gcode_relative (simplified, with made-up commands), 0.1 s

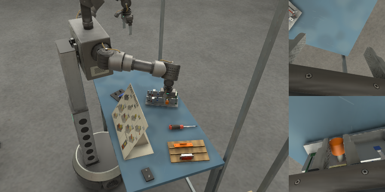R 490 -288 909, 0 0 -100, -85 53 0, 24. L 361 140 1333, 0 0 -100, 0 100 0, 110. Base. Camera -248 -1452 2124, 33 69 -64, 91 -42 0

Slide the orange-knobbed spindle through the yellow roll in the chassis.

T1 G91 G1 X1.4 Y2.0 Z0.1 A0.0 B0.0 C0.0 S13.4
